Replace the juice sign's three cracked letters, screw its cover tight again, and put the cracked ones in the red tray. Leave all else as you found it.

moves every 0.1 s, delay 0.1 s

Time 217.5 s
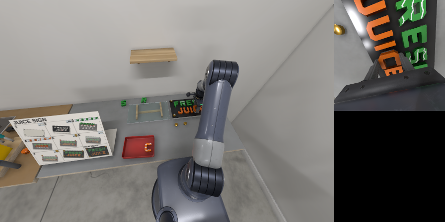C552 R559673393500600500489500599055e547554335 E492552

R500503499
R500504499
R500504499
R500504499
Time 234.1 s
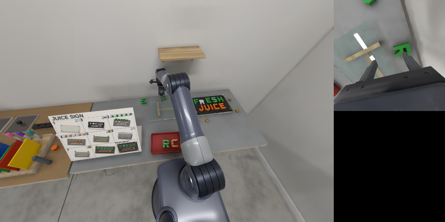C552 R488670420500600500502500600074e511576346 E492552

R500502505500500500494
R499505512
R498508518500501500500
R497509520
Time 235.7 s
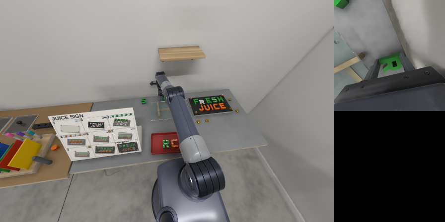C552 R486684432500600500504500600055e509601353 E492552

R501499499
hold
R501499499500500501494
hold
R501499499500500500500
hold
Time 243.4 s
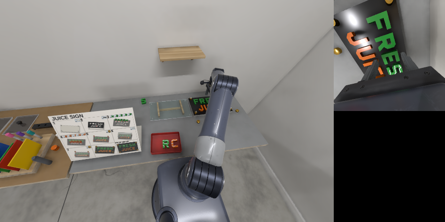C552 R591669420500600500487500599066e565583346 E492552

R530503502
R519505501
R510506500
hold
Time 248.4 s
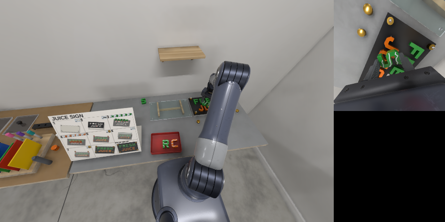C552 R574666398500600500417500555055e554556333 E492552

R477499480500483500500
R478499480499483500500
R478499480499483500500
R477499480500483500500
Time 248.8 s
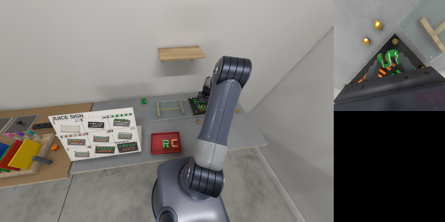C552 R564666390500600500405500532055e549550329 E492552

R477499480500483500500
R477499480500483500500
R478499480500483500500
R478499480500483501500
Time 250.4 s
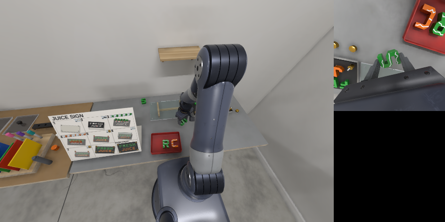C552 R524666355500600500425500433055e528535311 E492552

R478500480500483501500
R477499480499483501500
R477499480499483500500
R478500481500483500500
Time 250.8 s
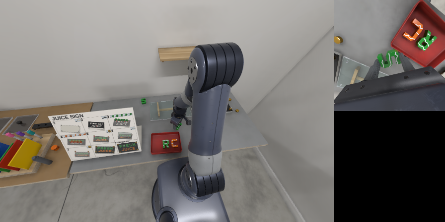C552 R514666347500600500445500416055e523533307 E492552

R478500481500483501500
R478499480500483501500
R478499480500483500500
R478499480500483500500
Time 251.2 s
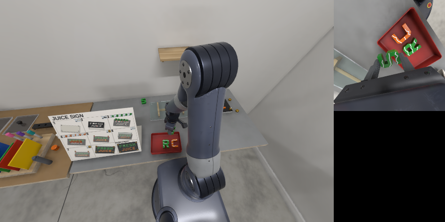C552 R504666338500600500469500405055e518532302 E492552

R478500481500483500500
R478500480499483501500
R478499480499483501500
R478500481500484500500
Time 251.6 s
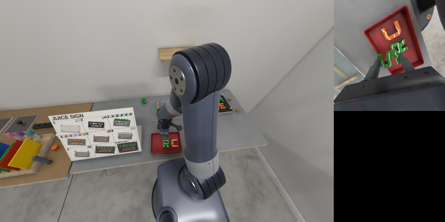C552 R494666330500600500495500400055e513531298 E492552

R478502481500491500500
R480504482
R486507487
R492509492500500501500
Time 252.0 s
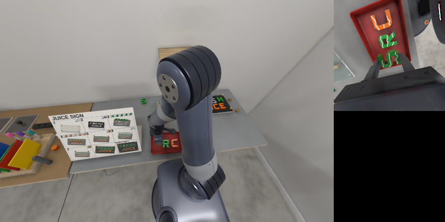C552 R485668322501600500506500400055e507532296 E492552

R497506496
R499502499
hold
hold
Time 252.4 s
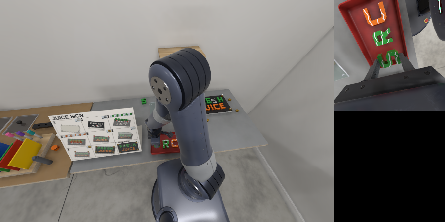C552 R483670320500600500506500400055e505533297 E492552

hold
hold
hold
R502500501
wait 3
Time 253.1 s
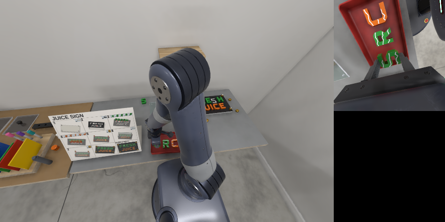C552 R484670321500600500506500400055e505533297 E492552

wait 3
R501505500
R501512500
R500518501
R499521500
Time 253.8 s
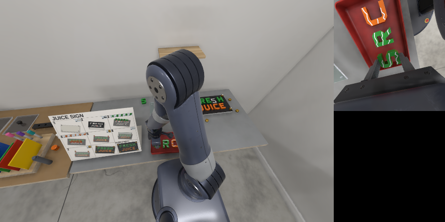C552 R484675321500600500506500400055e502536301 E492552

R500518500
R500513500
R501508500
R501506500
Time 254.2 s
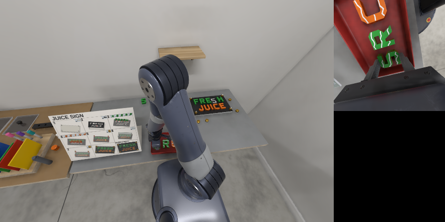C552 R483682321500600500506500400055e497541306 E492552

hold
R501501500500499500514
R501501499500499500511
hold
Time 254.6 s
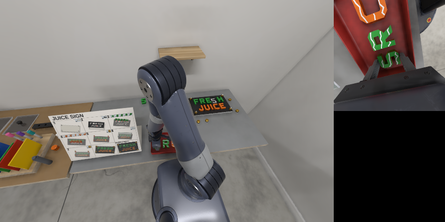C552 R483683321500600500507500400066e496542307 E492552

hold
R501499500
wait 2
R501492500
R501484500
R501474501
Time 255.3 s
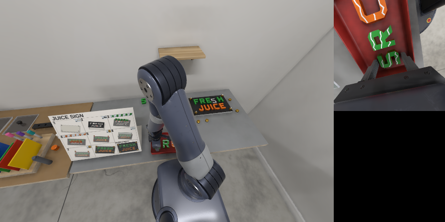C552 R483680321500600500507500400066e499539305 E492552

R501468505500499500508
R500471520
R499479536500498500500
R499488547500497500500
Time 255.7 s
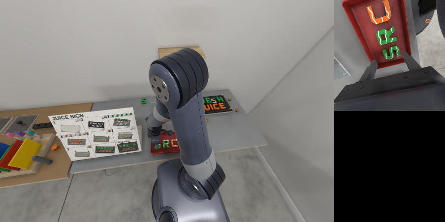C552 R483668327500600500508500400074e507534300 E492552

R500496551
R500500552500498500500
R499500551500497500500
R499500550500497500500
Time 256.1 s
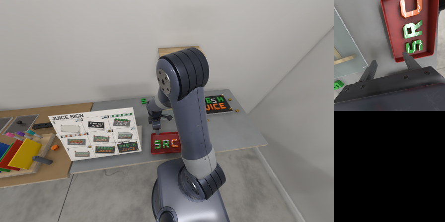C552 R482666349500600499512499401074e508539311 E492552

R500500551501498500500
R500500551501498500500
R499500551501498500500
R499500550501498500500
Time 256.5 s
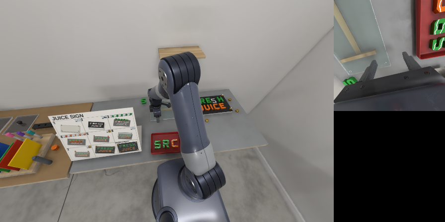C552 R482666372500600499516499401074e507547322 E492552

R500500550500497500500
R500500550500497500500
R499500551501498500500
R499499550501498500500
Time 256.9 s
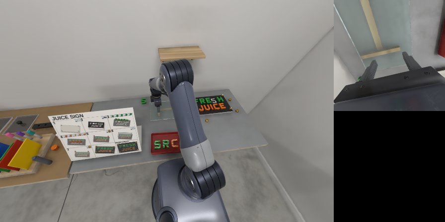C552 R481667394500600499520499402074e507559334 E492552

R500499548501497500500
R500501543
R499503535501498500500
R500506523501498500500
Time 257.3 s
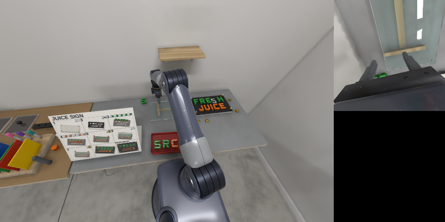C552 R480667414500600499523499403074e506574344 E492552

R501508512501498500500
R501505504
R500501501
hold
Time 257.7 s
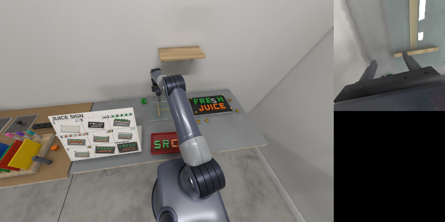C552 R480670419500600500526500403074e506579346 E492552

hold
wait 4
B500504500
B500516500
B499532501
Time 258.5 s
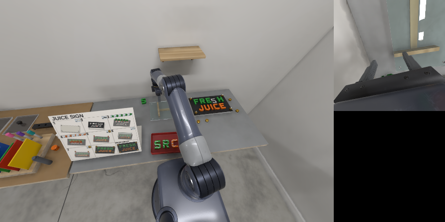C552 R479670419500600500526500403074e503579345 E492552

R498499498 B499545502
B499551502
R499499499 B499551501
B499544501
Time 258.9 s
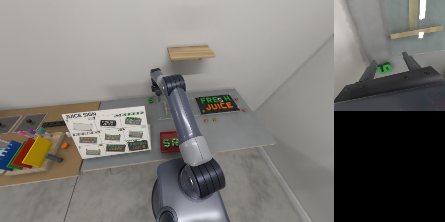C552 R476669420500600500525500403074e499578346 E492552

B500532501
B500517501
hold
hold
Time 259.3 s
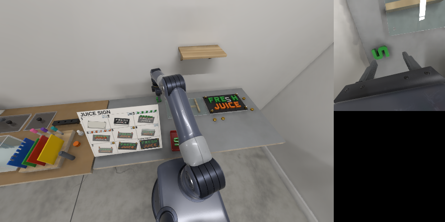C552 R481670421501600500526500404074e508579347 E492552

hold
hold
R501502504500501500494
R502506509
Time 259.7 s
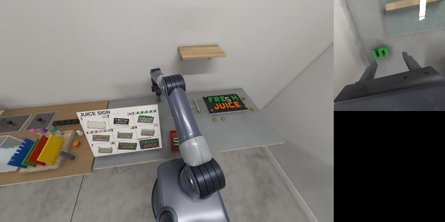C552 R481670421500600500526500403074e507580348 E492552

R502509514500501500500
R501511515500502500500
R501514512
R501516508
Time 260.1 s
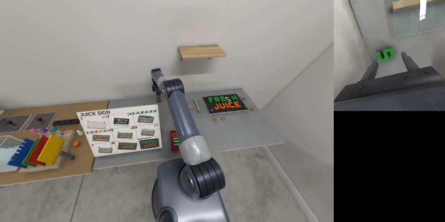C552 R481675427501600500524499403068e507591351 E492552

R501515503
R501513500501500500503
R501511499
R501510499500500501497
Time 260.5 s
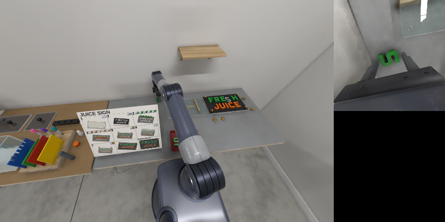C552 R481682428501600500524500403071e507596353 E492552

R501506499
hold
hold
R500498499500500500485
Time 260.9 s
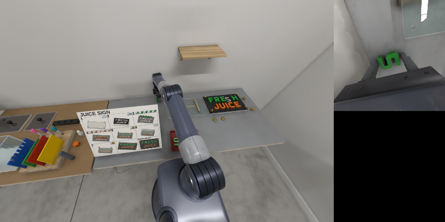C552 R481684428500600500524500403066e507597353 E492552

hold
R501499499
hold
hold
R501499500500500500494
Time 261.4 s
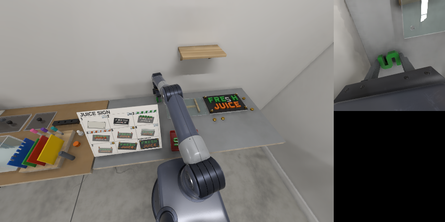C552 R481684428500600500524500403055e507597353 E492552

hold
hold
hold
R501493499
R501485499
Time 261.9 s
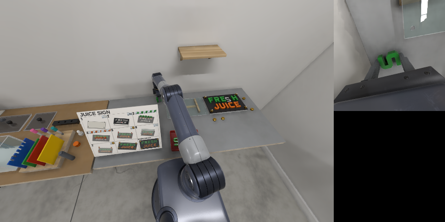C552 R481684428500600500524500403055e507597353 E492552

R501475499
R503468498500501500500
R515467492
R528471486500501500500
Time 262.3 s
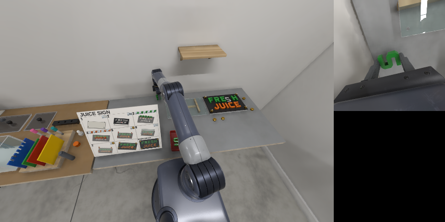C552 R482673428500600500523500403055e509587351 E492552

R539480481500502500500
R544491479
R547496478500501500500
R547496479500502500500
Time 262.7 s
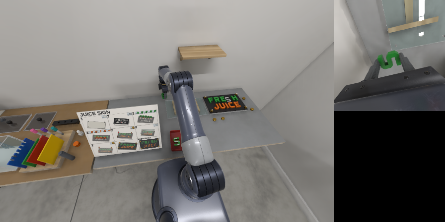C552 R499666420500600500521500402055e519570345 E492552

R548496481
R550497484499501499500
R550497489500502499500
R550497493500502500500
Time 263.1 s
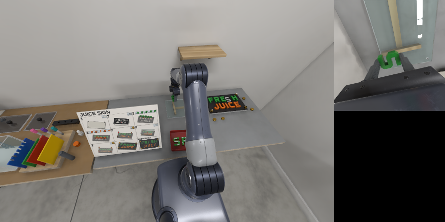C552 R521665413500600500519500402055e530561341 E492552

R550497498
R551498502500501500500
R550499505500502499500
R549499508500502499500
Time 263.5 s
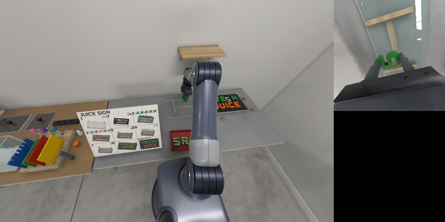C552 R543664414500600500516500401055e541562342 E492552

R542499508
R535498506500501500500
R526498504500502500500
R517499503
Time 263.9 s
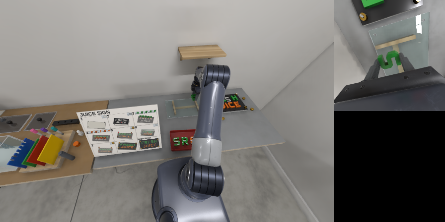C552 R560664417500600500514500401055e549566344 E492552

R508500501
hold
hold
hold
